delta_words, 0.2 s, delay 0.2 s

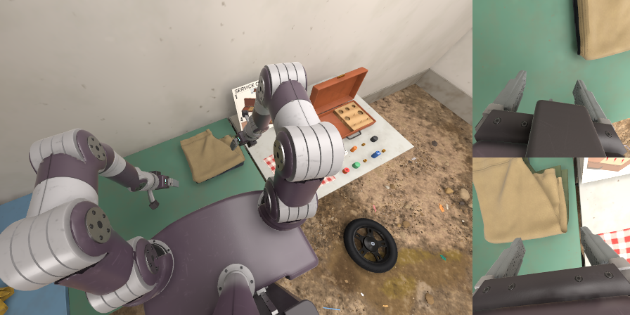R 28 748 464, -24 95 20, 87 12 47, 94. L -309 792 273, 11 96 24, 99 -14 8, 82. Base. Camera 954, 0 89 46, 100 0 0

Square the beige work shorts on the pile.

R right 25 up 21 near 24 tipaway 0 L left 5 up 22 near 16 open 12 B500500500
